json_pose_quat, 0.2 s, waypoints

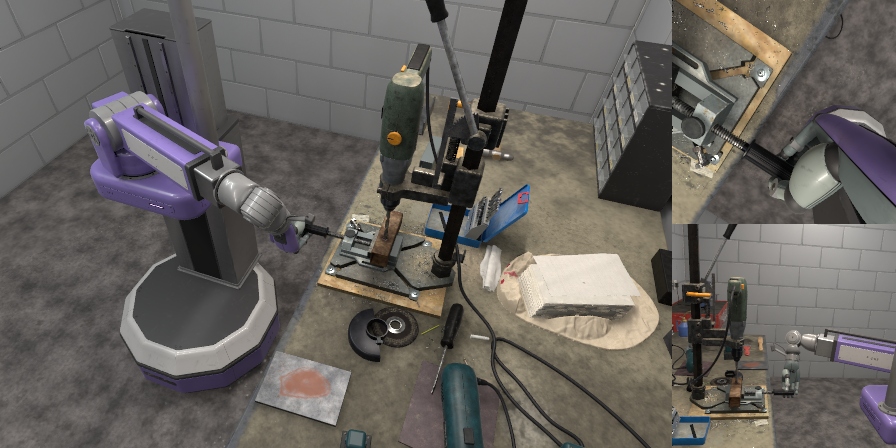R 107 528 907, -92 12 -38, 38 0 -92, 17, tips 15 30 122, 21 62 123, 4 62 123, -12 62 120, -28 58 108. Camera 840 853 1718, -67 -23 -70, -34 94 2
{"arm": {"position": [0.107, 0.528, 0.907], "rotation": [0.425, -0.611, -0.563, 0.358], "gripper": 0.017, "thumb": [0.015, 0.030, 0.122], "index": [0.021, 0.062, 0.123], "middle": [0.004, 0.062, 0.123], "ring": [-0.012, 0.062, 0.120], "little": [-0.028, 0.058, 0.108]}}

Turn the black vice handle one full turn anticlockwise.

{"arm": {"position": [0.105, 0.528, 0.908], "rotation": [0.307, -0.669, -0.636, 0.231], "gripper": 0.001, "thumb": [0.017, 0.050, 0.114], "index": [0.021, 0.051, 0.120], "middle": [0.005, 0.056, 0.120], "ring": [-0.012, 0.058, 0.119]}}
